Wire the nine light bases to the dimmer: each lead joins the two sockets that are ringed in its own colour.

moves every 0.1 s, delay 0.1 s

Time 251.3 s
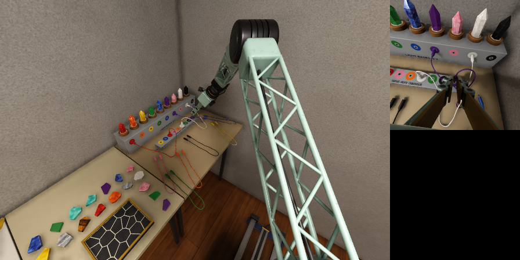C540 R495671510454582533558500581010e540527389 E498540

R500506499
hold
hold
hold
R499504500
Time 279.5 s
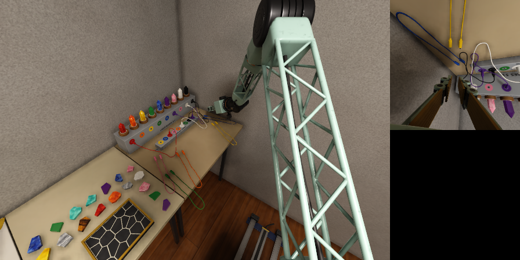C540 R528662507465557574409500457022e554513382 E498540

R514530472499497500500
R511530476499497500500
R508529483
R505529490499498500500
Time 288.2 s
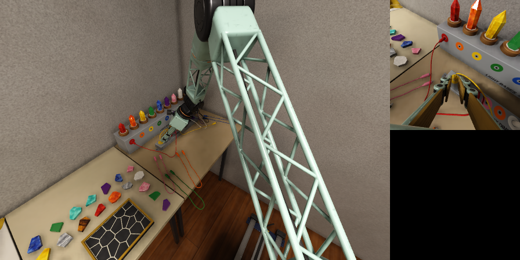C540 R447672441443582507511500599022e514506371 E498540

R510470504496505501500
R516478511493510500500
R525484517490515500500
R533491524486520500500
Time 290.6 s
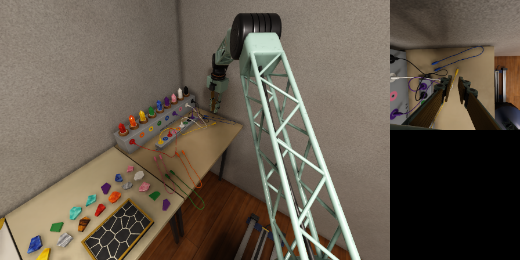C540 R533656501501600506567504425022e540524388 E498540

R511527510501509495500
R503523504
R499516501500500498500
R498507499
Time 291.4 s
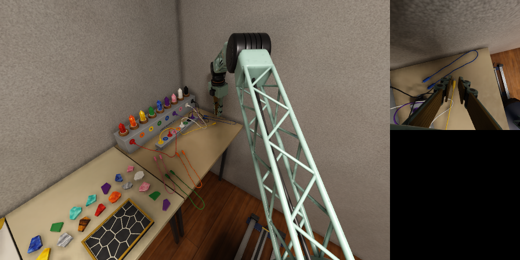C540 R540668506509599506553500415022e539536394 E498540

hold
R497503498
R493507495500499500500
R489512493500498500500
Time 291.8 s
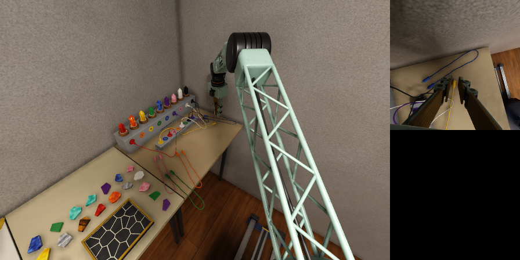C540 R539669505509599506554500416022e539535394 E498540

R487516492500498500500
R488519492500498500500
R491521494500498500500
R494522495
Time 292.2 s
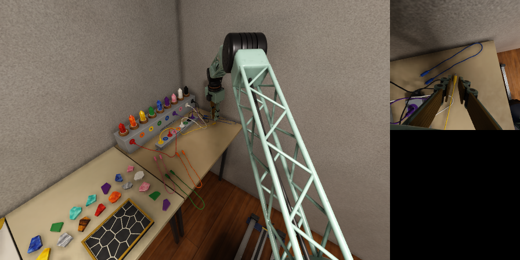C540 R534676502509599506556500417022e536536393 E498540

R496523498500499501500
R498520499
R500515500
R500508500
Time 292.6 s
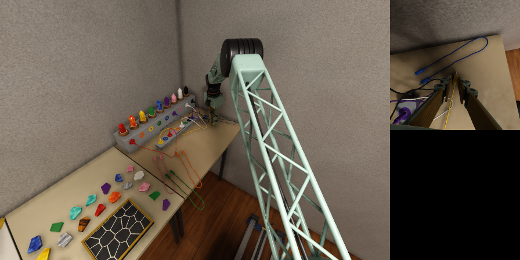C540 R532686501509599506557500418022e535540395 E498540

R501503500
hold
hold
hold
R500500500500500500478
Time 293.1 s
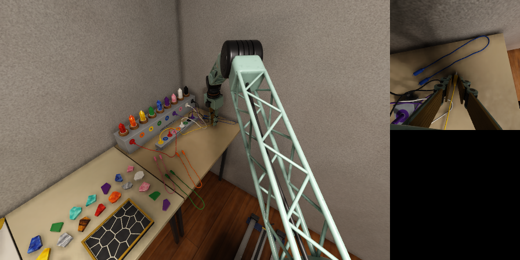C540 R533687501508599506557500418022e535541396 E498540

hold
hold
hold
hold
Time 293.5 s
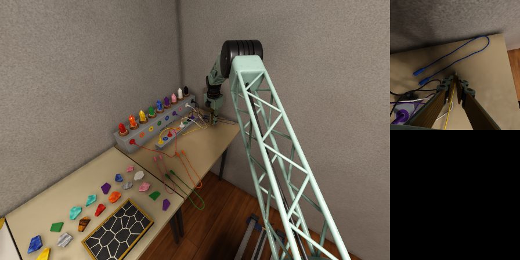C540 R533687501508599506557500418011e535541396 E498540

hold
R501498497
R504494493
R507486484
R507476474
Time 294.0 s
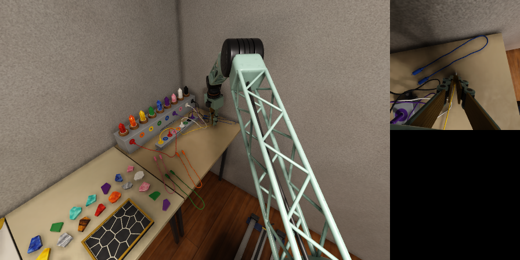C540 R533686499508599506557500418011e535539395 E498540

R501468465499498500500
R491462459498493499500
R483461457497486499500
R477461458497480499500
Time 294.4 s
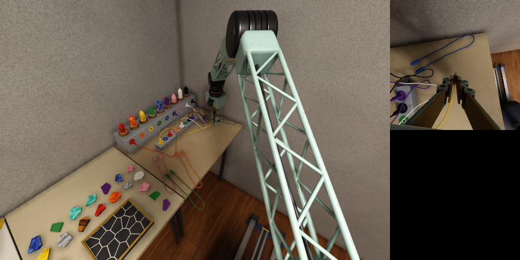C540 R533674485508599509561502421011e536518384 E498540

R477465462497477500500
R480469467497478500500
R483475477497482500500
R483483487497486500500
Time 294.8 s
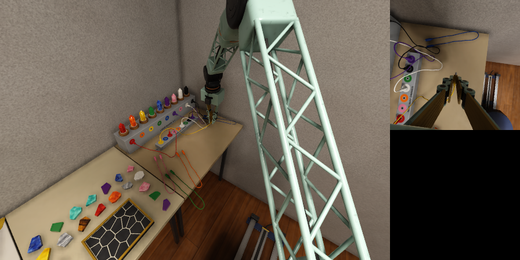C540 R525660470507599511581501441011e532499370 E498540

R477491493497486500500
R467496495498483501500
R455499495499479500500
R446500494500476500500
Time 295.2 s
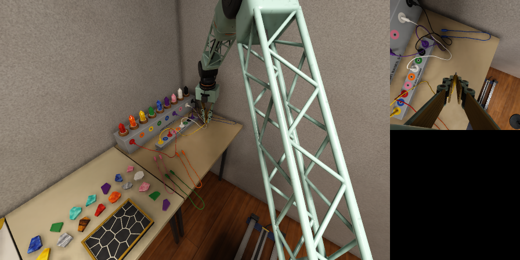C540 R514653464504599510594500466011e527495365 E498540

R440500494500473501500
R440500494500472501500
R439500494500472502500
R439500493500472502500
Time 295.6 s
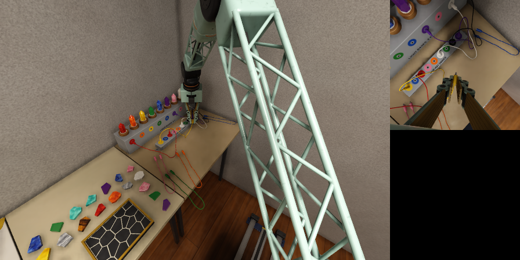C540 R489653461501599510600498505011e514496364 E498540

R440500493500472502500
R440501494500472502500
R440501494499471502500
R439500494499471501500
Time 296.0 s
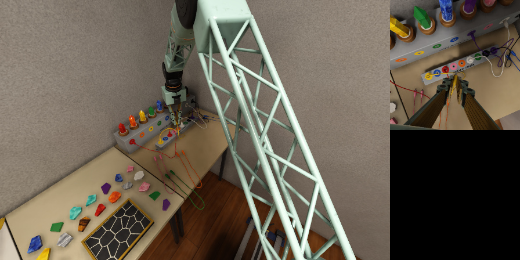C540 R466653458497600509591499541011e502500362 E498540

R442501495500475502500
R448504495501481502500
R460508496501487502500
R473514497500492502500
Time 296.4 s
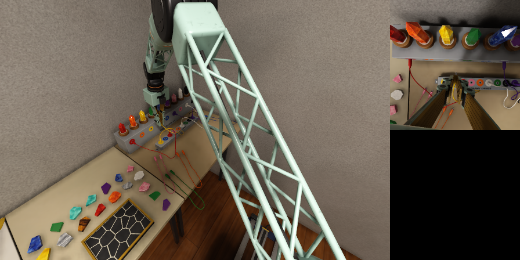C540 R438654455494600506565499576011e489506362 E498540

R486522500500496502500
R494527502
R497526503
R499518502
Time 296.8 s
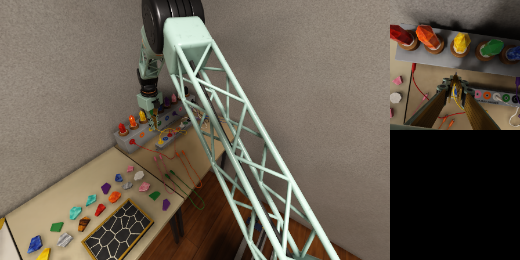C540 R429662455493600505559500581011e483513364 E498540

R499508501
hold
R500501500
hold
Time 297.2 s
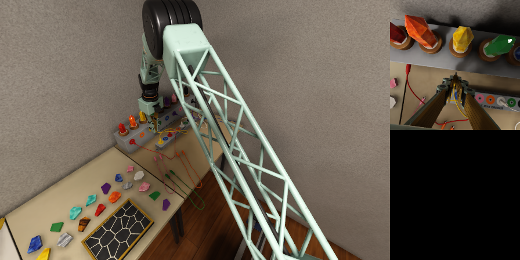C540 R429668455492599506559500581011e483516366 E498540

hold
hold
R498499501
R496499503
R495499504
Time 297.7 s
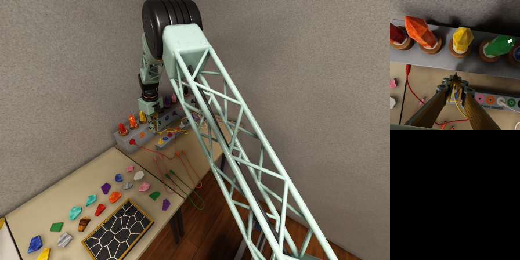C540 R429668456492599506559500581011e482516366 E498540

R495500504
R495500504
R494500505
R493500506
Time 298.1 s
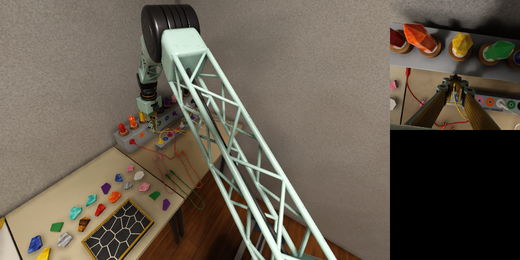C540 R427667457493600505559500581011e481518367 E498540

R492500507
R491500508
R492500507
hold
